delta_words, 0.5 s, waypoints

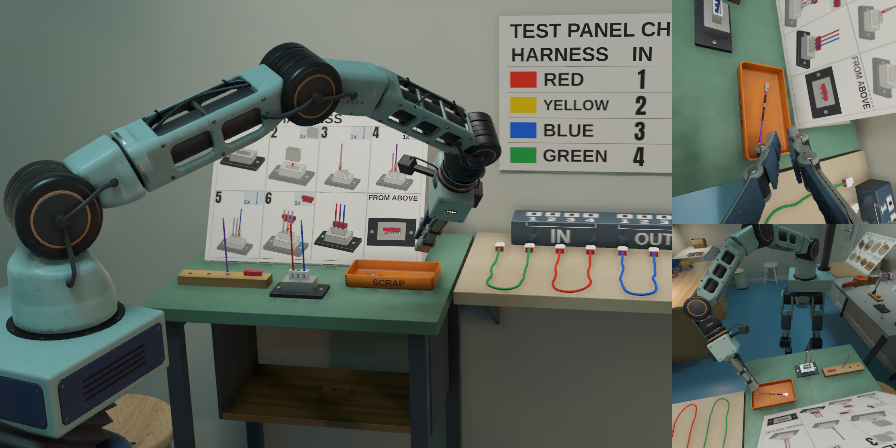R 125 608 1852, -26 75 61, 7 -62 78, 13. Base. Camera 699, -1 30 95, 100 5 0

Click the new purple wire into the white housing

R left 76 up 45 away 15 tipaway 17 ccw 34 tipright 20 open 1 B500500500
